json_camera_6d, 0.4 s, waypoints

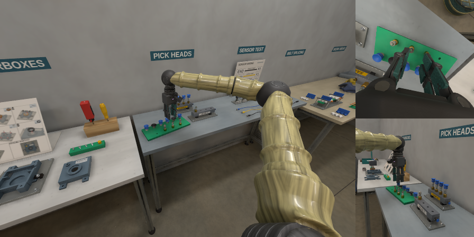R -46 -25 843, 0 83 55, -79 33 -51, 34. Camera 1424, 0 -84 -55
{"arm": {"position": [-0.046, -0.025, 0.843], "rotation": [0.607, 0.441, -0.662, -0.795, 0.334, -0.506], "gripper": 0.034}}

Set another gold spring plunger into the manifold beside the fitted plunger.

{"arm": {"position": [-0.083, 0.017, 0.836], "rotation": [0.851, 0.297, -0.433, -0.525, 0.468, -0.711], "gripper": 0.034}}
